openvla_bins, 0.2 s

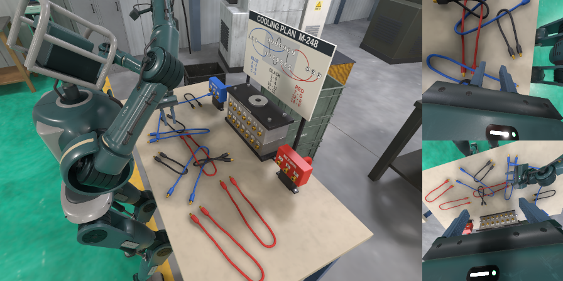R -152 -298 815, -1 74 67, -43 -61 67, 110. L -197 -87 1122, 21 96 17, -92 25 -29, 31. Base. Camera 808, 1 -75 -67

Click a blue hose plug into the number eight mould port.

128 128 128 128 128 128 255 128 128 128 128 128 128 73 127 137 128
